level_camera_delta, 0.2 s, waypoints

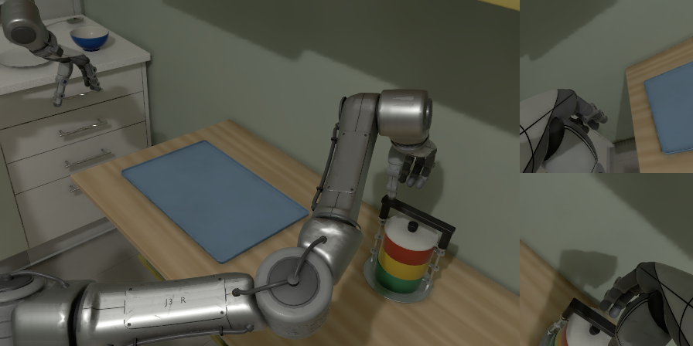R 316 546 786, 0 100 0, 66 0 75, 49, tips 13 18 134, 25 84 136, 7 83 135, -11 83 131. L -429 559 1134, 0 100 0, -45 0 -89, 104, tips 9 10 133, 25 -112 135, 6 -113 135, -11 -113 131. Base. Camera 830, 4 56 83, 100 -7 0

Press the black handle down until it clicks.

done
